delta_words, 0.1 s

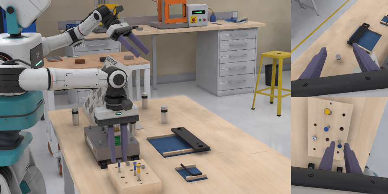R -99 545 1271, 0 100 0, -95 0 -32, 24. L -24 314 1873, 68 64 -36, -47 0 -88, 72. Base. Camera 636, -1 27 96, 100 3 0

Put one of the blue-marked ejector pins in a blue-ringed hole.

R right 0 tipaway 0 L right 0 tipaway 0 B500500500
